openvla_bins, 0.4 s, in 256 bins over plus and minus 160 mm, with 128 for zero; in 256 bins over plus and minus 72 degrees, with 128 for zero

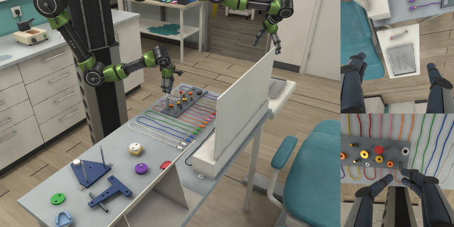R -8 -128 1598, 2 84 54, -43 50 -75, 16, tips 0 -17 146, 12 16 147, -12 16 147. L 524 -361 1625, 2 83 56, -63 -42 65, 126, tips 0 75 145, 12 -74 147, -12 -74 147. Base. Camera 909, -3 -83 -55

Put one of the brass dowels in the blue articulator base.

169 99 190 129 155 145 32 128 128 128 128 128 128 128 128 128 128 128 128 128 128 128 255 128 128 128 128 128 128 128 128 128 128 128 128
